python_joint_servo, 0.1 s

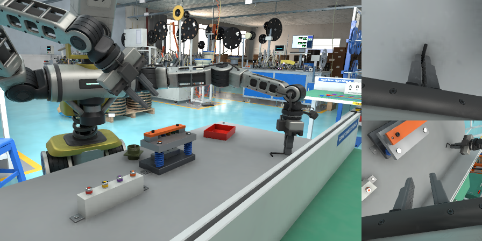R joints 140 23 -130 97 -5 44 29, 431 32 1033, 0 71 -71, 0 71 71, 30. L joints 102 58 -121 47 -71 80 -140, 491 556 812, 0 0 -100, 81 -58 0, 5. Torso joints 285. Base. Camera 1050 -282 1143, -81 54 -24, 55 83 2
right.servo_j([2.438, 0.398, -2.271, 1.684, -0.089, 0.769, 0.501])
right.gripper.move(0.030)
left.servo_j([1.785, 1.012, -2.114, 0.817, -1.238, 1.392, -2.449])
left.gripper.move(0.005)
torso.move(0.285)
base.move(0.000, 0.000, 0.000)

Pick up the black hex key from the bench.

right.servo_j([2.439, 0.398, -2.271, 1.685, -0.089, 0.769, 0.501])
left.servo_j([1.807, 1.014, -2.111, 0.818, -1.242, 1.416, -2.444])
left.gripper.move(0.000)
